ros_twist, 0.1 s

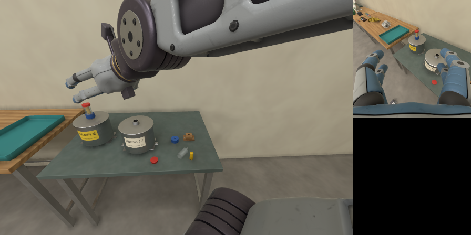R 683 48 503, 89 12 -44, 10 -99 -6, 120, tips 18 -68 147, 18 68 147, -18 68 147, -18 -68 147. Base. Head -42 31. Camera 297 130 613, 64 -57 -52, -67 -75 0

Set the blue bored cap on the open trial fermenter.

twist: {linear: {x: 0.094, y: -0.154, z: -0.208}, angular: {x: -0.75, y: 0.60, z: 0.06}}
gripper: {position: 0.103}
thumb: {thumb_x: 0.000, thumb_y: 0.022, thumb_z: 0.001}
index: {index_x: 0.000, index_y: -0.032, index_z: 0.001}
middle: {middle_x: 0.000, middle_y: -0.032, middle_z: 0.001}
ring: {ring_x: 0.000, ring_y: 0.032, ring_z: 0.001}
cmd_vel: {linear: {x: 0.000, y: 0.000}, angular: {z: 0.00}}
head: {pan: 0.00, tilt: 0.00}
